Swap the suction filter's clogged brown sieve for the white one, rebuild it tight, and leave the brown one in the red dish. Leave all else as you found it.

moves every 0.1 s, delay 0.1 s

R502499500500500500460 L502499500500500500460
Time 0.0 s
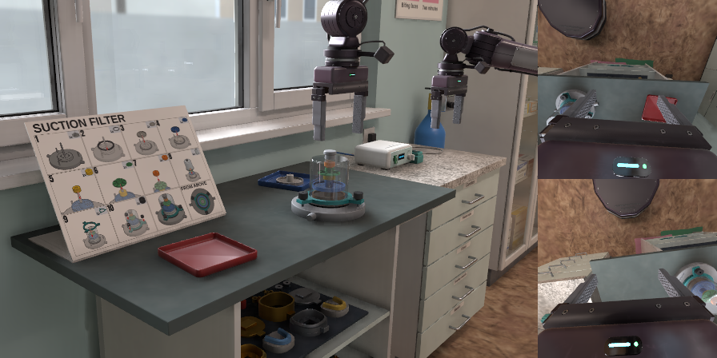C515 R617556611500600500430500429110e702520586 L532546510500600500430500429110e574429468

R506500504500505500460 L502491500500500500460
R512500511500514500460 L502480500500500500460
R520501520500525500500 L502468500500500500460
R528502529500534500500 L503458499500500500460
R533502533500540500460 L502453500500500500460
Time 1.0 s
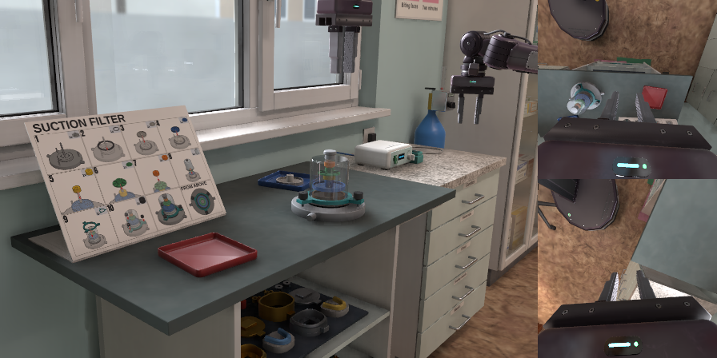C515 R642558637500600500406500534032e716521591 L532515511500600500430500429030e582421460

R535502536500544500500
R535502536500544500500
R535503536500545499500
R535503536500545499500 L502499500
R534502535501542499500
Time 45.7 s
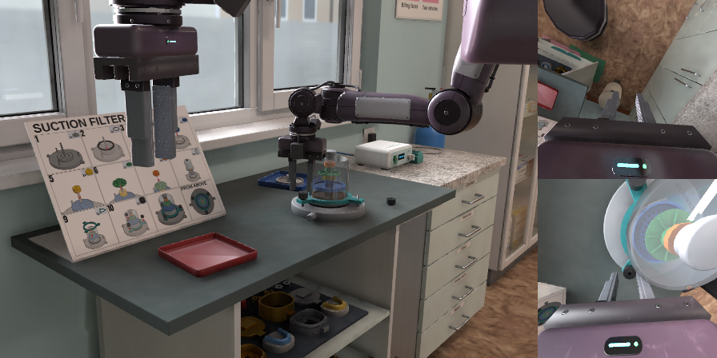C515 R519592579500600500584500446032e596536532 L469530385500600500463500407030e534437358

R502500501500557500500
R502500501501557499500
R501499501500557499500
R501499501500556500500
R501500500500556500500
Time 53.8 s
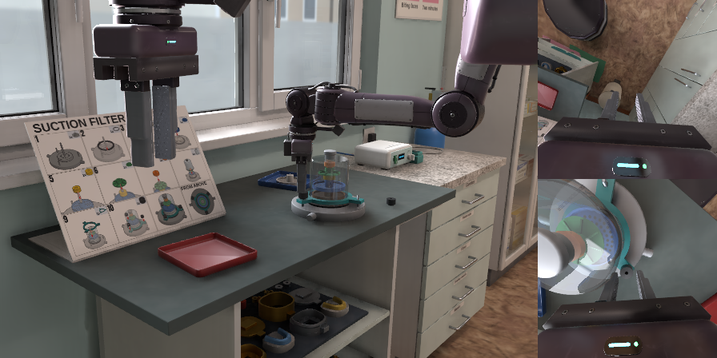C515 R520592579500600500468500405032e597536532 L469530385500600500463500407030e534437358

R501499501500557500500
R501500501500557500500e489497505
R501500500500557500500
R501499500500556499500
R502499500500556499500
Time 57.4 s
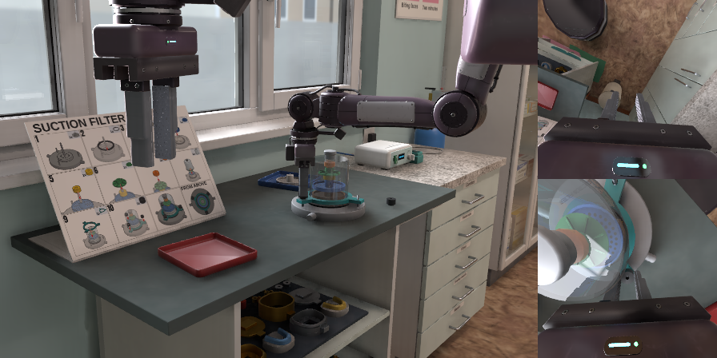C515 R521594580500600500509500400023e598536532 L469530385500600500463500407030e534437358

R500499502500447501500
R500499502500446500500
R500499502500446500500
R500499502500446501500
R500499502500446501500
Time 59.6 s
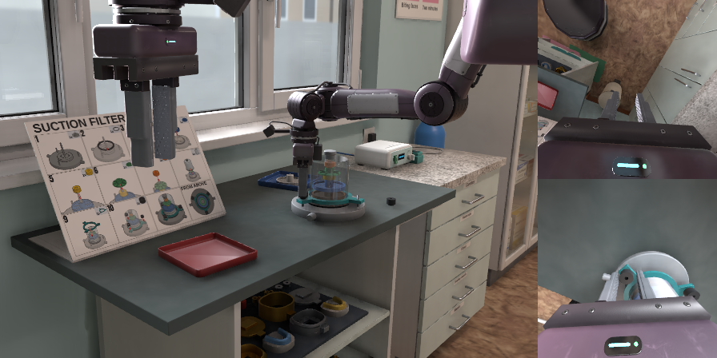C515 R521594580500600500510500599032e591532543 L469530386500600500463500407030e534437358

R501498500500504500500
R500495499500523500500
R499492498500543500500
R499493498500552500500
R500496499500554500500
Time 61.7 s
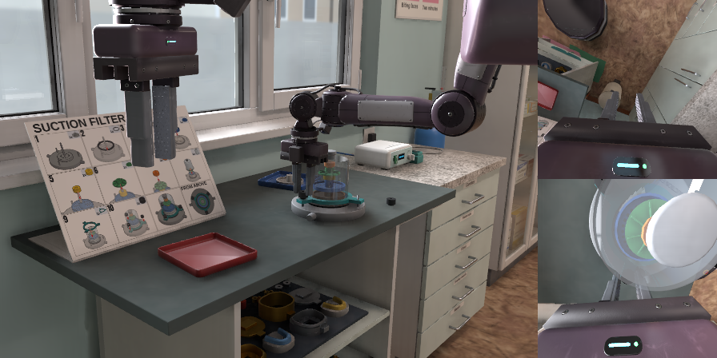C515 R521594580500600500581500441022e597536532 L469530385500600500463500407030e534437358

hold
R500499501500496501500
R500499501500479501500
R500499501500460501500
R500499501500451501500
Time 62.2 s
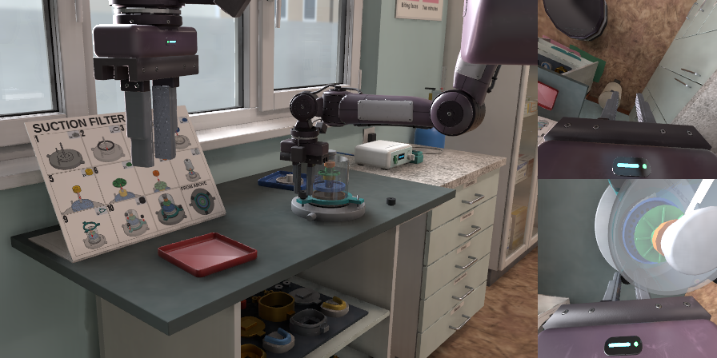C515 R521594580500600500592500461022e597536533 L469530385500600500463500407030e534437358

R500499501500449501500
R500499501500450501500
R501498501500450501500e495498507
R501498501500450501500
R501497501500450501500
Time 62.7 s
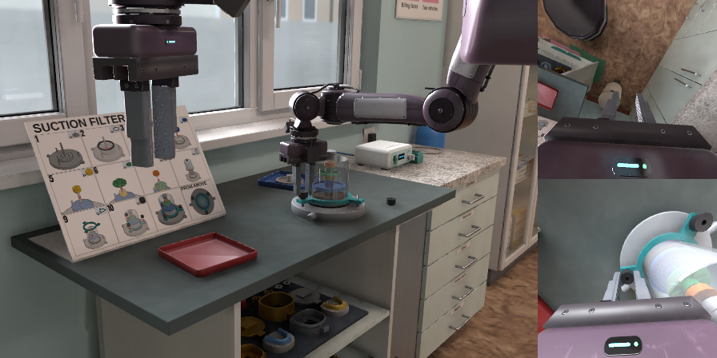C515 R521594580500600500585500553022e594535536 L469531385500600500463500407030e534437358

R501497501500450501500
R502497501500453501500
R501498501500471500500
hold
R502500501499499500500
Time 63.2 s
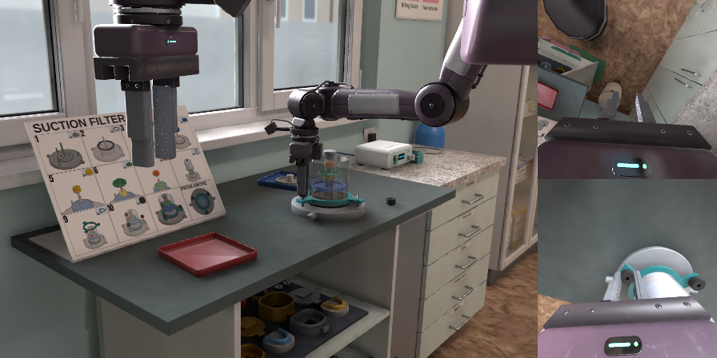C515 R520593580500600500526500596022e591533542 L469530385500600500463500407030e534437358

hold
hold
R501491501
R500484500501502500500e491501485
R495487496501511500500e494501487
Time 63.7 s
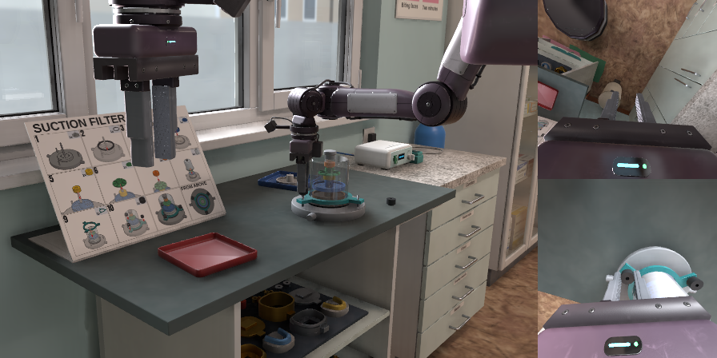C515 R520590580500600500527500596022e589533538 L469530386500600500463500407030e534437358

R490495489500522500500e498500493
R491500482500534500500
R495505474500543500500
R501507468500549500500
R505509464500553500500
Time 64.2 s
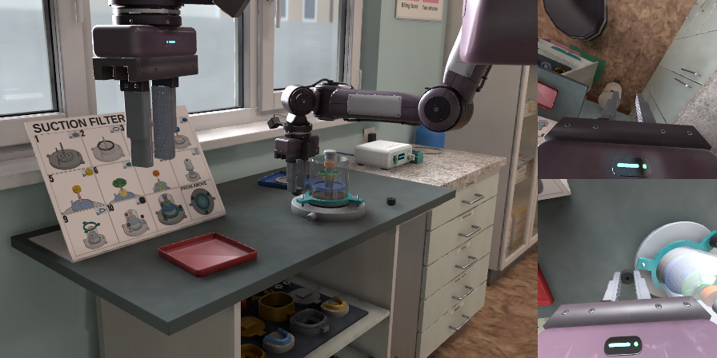C515 R516591568500600500583500556022e593536531 L469531385500600500463500407030e534437358

R506510462500554500500
R507510462500553500500
R507510463500553500500
R506510464500553500500
R506510466500550500500
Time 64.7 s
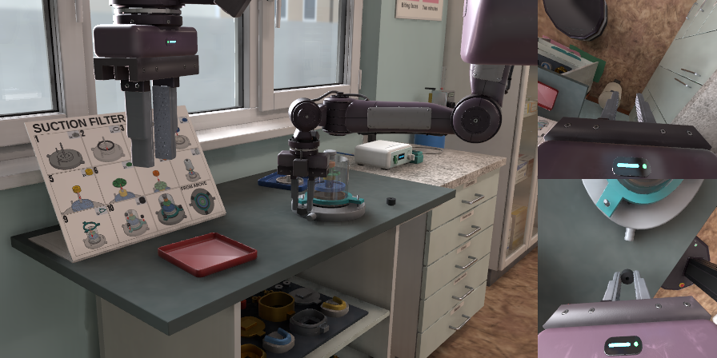C515 R519596549500600500594500467022e604538525 L469530385500600500463500407030e534437358

R506510469500544500500
R504511479500530500500
R503513490500516500500
R502515496500507500500
R501515499
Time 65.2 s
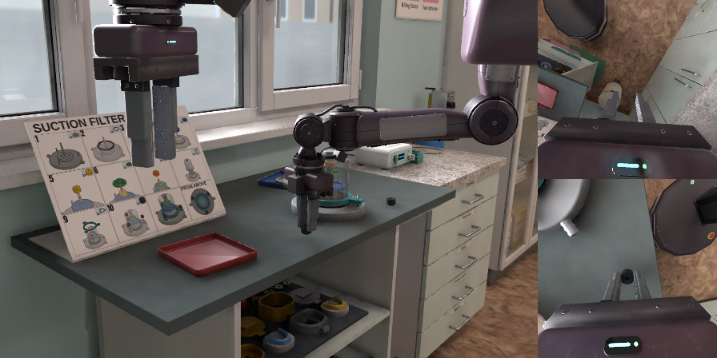C515 R520604536500600500559500419022e610538523 L469530385500600500463500407030e534437358

R501509501
hold
hold
hold
R501500501500500500515
R501500501500500500510
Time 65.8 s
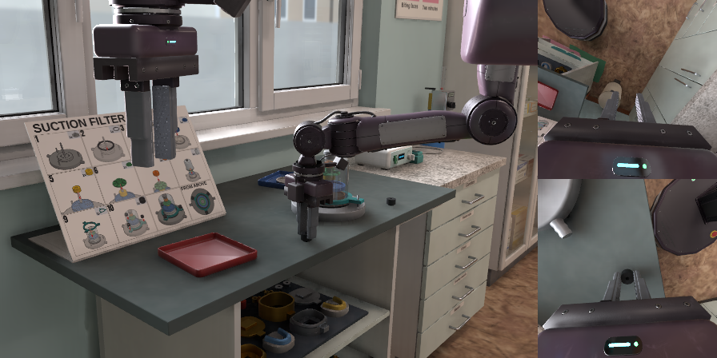C515 R520606536500600500559500419022e609538524 L469530385500600500463500407030e534437358

hold
hold
R501499500
hold
R501498500
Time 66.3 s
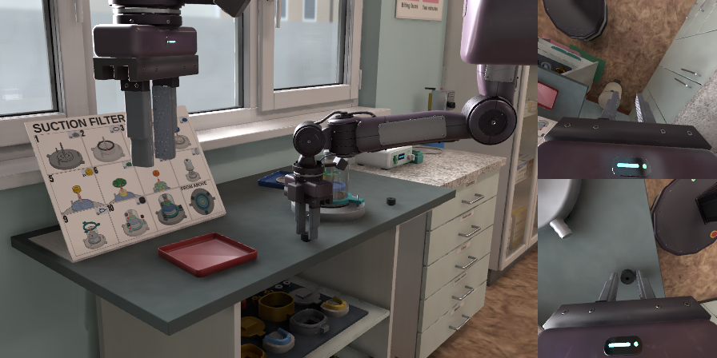C515 R520606537500600501559500419032e609538524 L469530385500600500463500407030e534437358

R501489501500501500500
R500481504500503500500
R498480514500510500500
R495483525500518500500
R491488538500527500500
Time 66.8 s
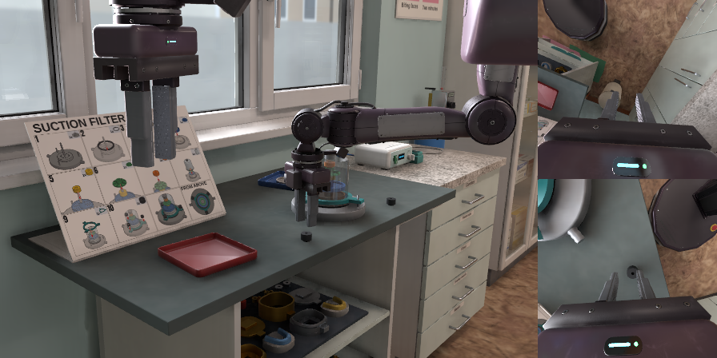C515 R519599541500600501549501413032e609538523 L469530385500600500463500407030e534437358

R488491547500535500500
R488492550500537500500
R489492550500537500500
R490492550500537500500
R490492551501537501500
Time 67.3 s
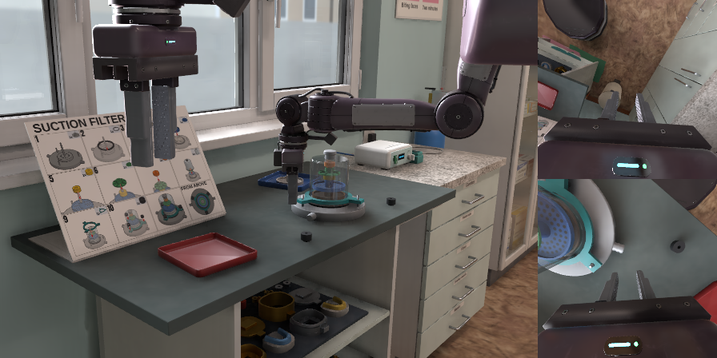C515 R512594570501600500477500403032e594536531 L469530385500600500463500407030e534437358

R492493552501537501500
R495492552500538500500
R500492551500538500500
R506492550501538500500
R516492546501538500500
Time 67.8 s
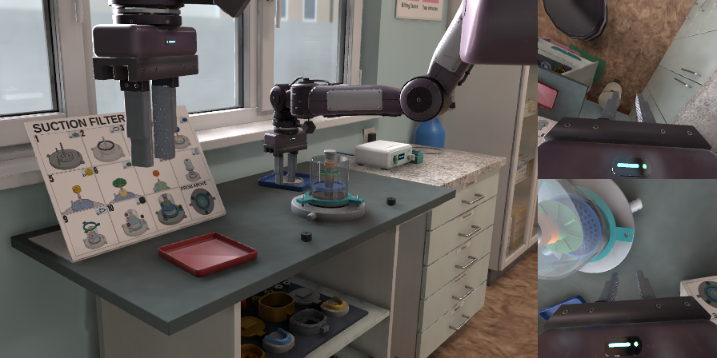C515 R511590599500600500417500444032e581528543 L469530386500600500463500407030e534437357

R523492541500540500500
R521494529500545500500e490490513
R517496518501549500500e489490508
R516497512501552499500e490491506
R516497510500553499500e491492506
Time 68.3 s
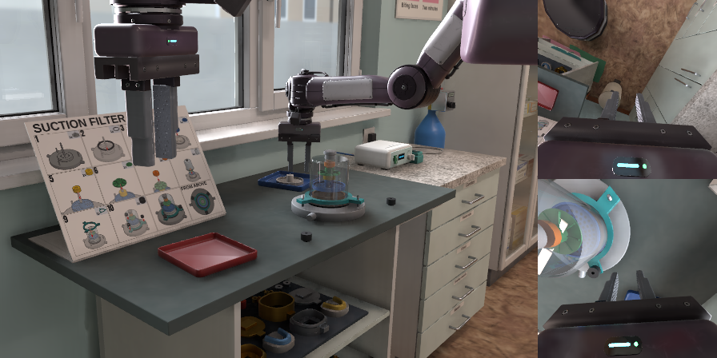C515 R521587613500600500402500521032e578525548 L469530386500600500463500407030e534437357

R516497508500552500500e491492505
R517497508500552500500e490492505
R519497506500553500500e492493505
R519497505500552499500e501499504
R519496503500552499500e511504504
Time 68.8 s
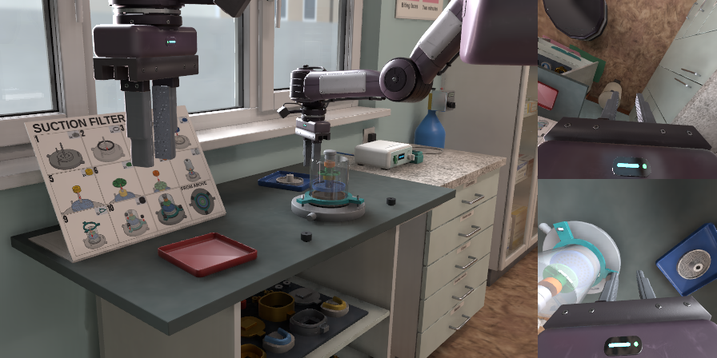C515 R530586617500600500468500595032e574522551 L469530385500600500463500407030e534438357

R520497501500553499500e515507503
R516497496500553500500e514508500
R511498492500553500500e513508498
R506501488500553500500e510507495
R503504486500551500500e505506493
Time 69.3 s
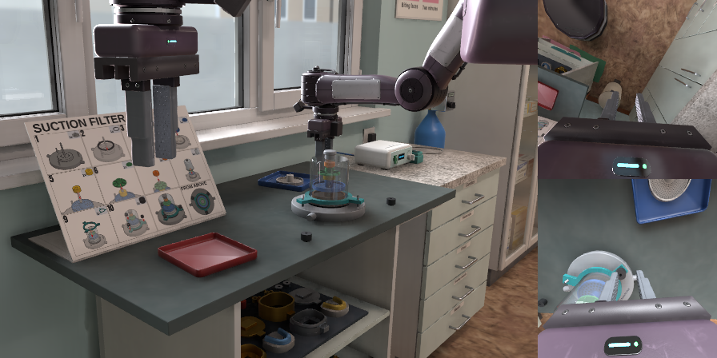C515 R537585615500600500564500576032e582526551 L469530386500600500463500407030e534437357

R501506490500541500500e499503492
R501507496499529500500e495501493
R501505500499516500500e495499496
R501501500500505500500e497499498
hold
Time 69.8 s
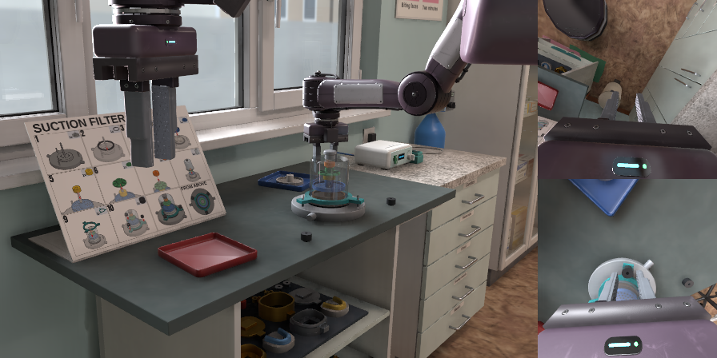C515 R537588611500600500596500529032e583528548 L469530385500600500463500407030e534437358

hold
hold
R501503500e497502500 L502502500e498502502
R501506500e497506500 L502506500e498506502
R501506500e498506501 L502505500e498506502
hold
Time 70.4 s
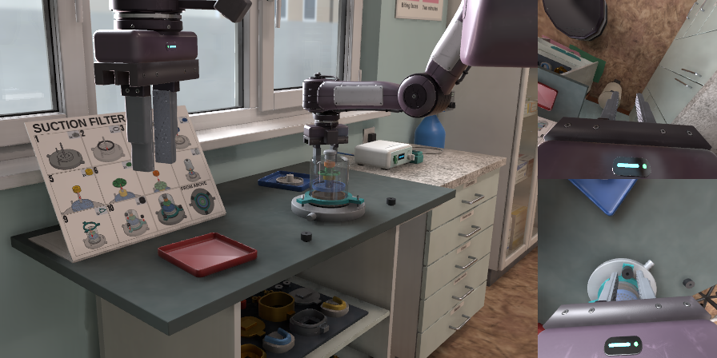C515 R537589611500600500596500529032e583529547 L469532385500600500463500407030e534439357

hold
R502499501
hold
hold
R502505498
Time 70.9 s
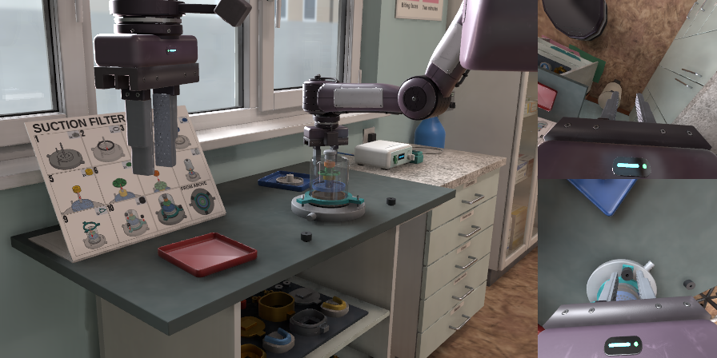C515 R537590611500600500596500529032e584530548 L469533385500600500463500407030e534440357

R504510496
R504510497e499503491
R502508499e499502494 L502499500
R501505500e497500497
hold
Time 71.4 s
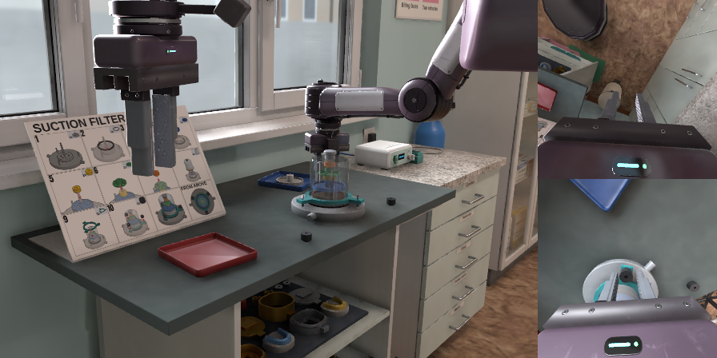C515 R538595610500600500596500529032e583531544 L469533385500600500463500407030e534440357

hold
hold
R501499500500500500480
hold
R502500501
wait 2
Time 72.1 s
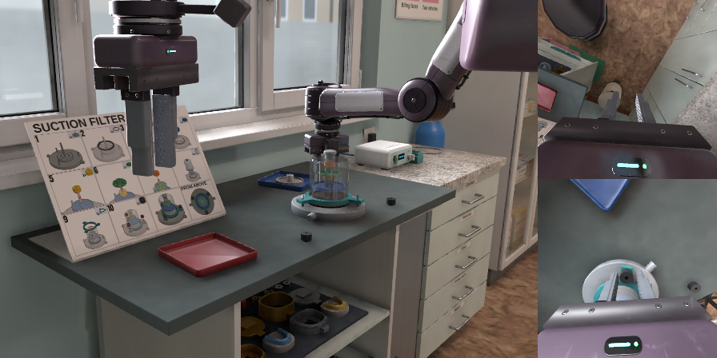C515 R538595610500600500596500529030e583531544 L469533385500600500463500407030e534440357

hold
R502500501500489500500
R502500501500468500500
R502500501500453500500
R503500501500449500500 L502499501
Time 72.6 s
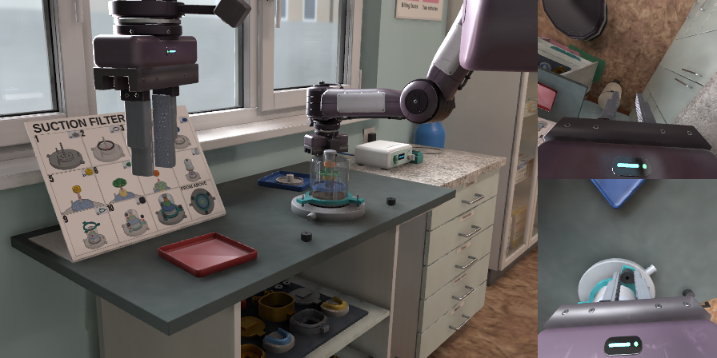C515 R538595610500600500581500558024e587533544 L469533385500600500463500407030e534440357

R503500501500448500500
R503500501500448500500
R503500501500448500500
R503500501500448500500
R503500502499448500500
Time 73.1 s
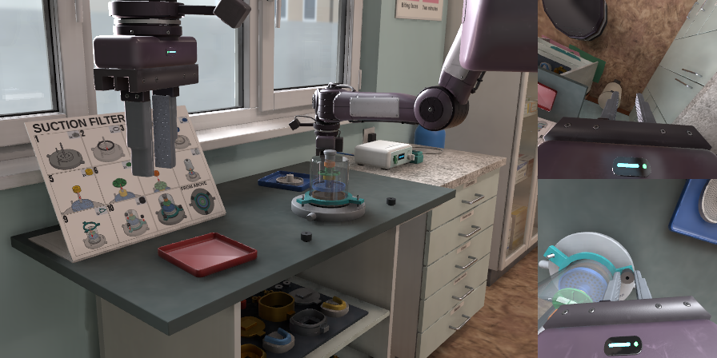C515 R537595610500600500506500600024e592535542 L469533385500600500463500407030e534440358

R503500502499448500500
R503500502500448500500
R503500502500448500500
R503500502500449500500
R503500502500449500500
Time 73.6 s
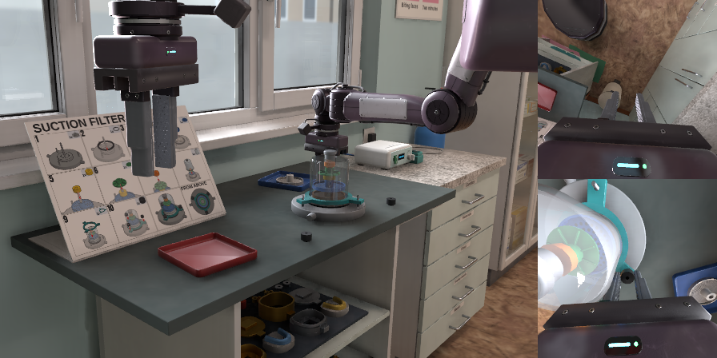C515 R538595610500600500414500551024e596537541 L469533385500600500463500407030e534440358

R503500502500448500500
R503500502501448500500
R502500502501448500500
R502500502500448500500
R502500502500448500500
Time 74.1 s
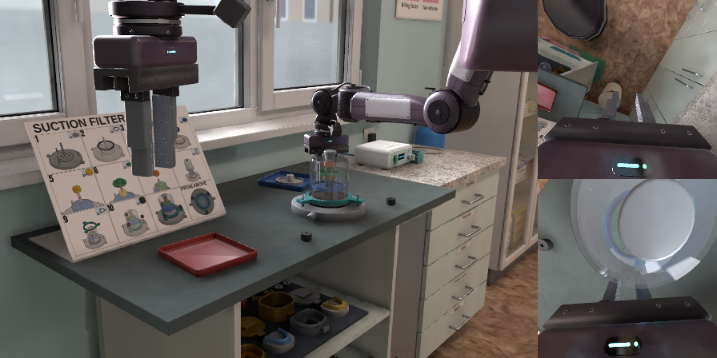C515 R538595610501600500410501456024e597536542 L469533385500600500463500407030e534440358

R502500502500449501500e498496512
R502500502500449501500
R502500502500448500500
R502499502500448500500
R502499502500448500500
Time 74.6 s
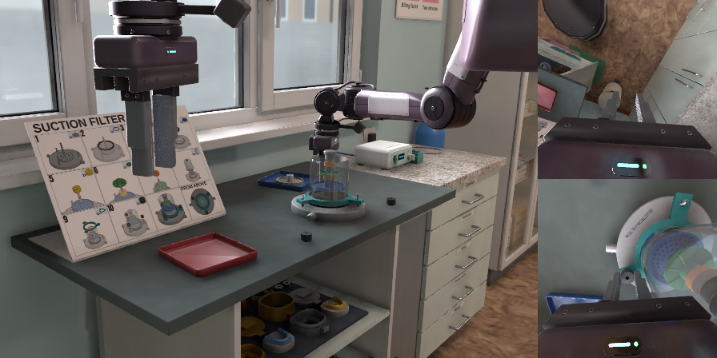C515 R538595610500600500478500402024e596535547 L469533385500600500463500407030e534440358

R502499502500448500500
R501499502500448500500
R502499502500448500500
R502499502500448500500e501494512
R502499501500448500500e500497505
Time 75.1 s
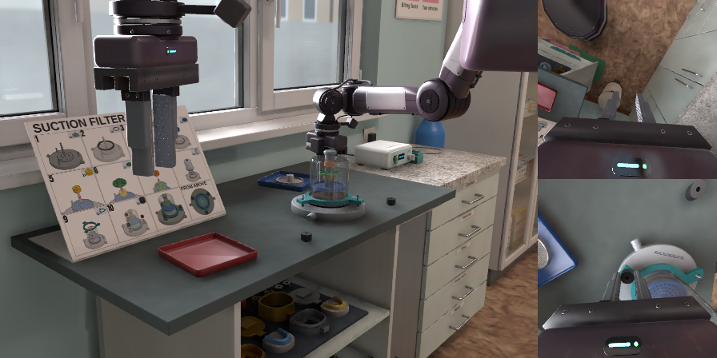C515 R538595610500600500570500428024e596531555 L469533385500600500463500407030e534440358

R502499501500449500500e500499503
R502499501500448500500e499500500
R502499501500448501500e500499501
R502499501500460501500e500498503
R502499501500481500500
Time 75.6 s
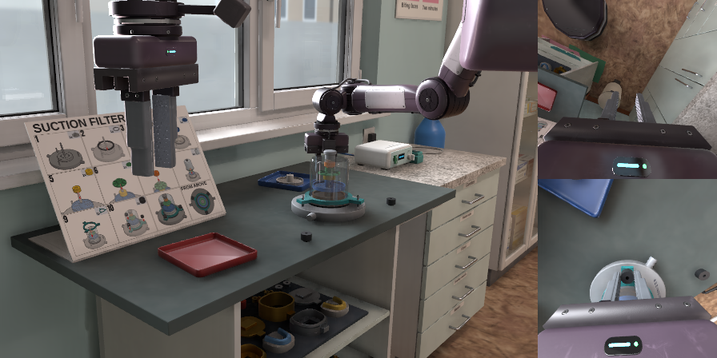C515 R538595610500600500598500519024e596531556 L469533385500600500463500407030e534440357

hold
hold
R502499501500500500515
R502499501500500500508
hold
hold
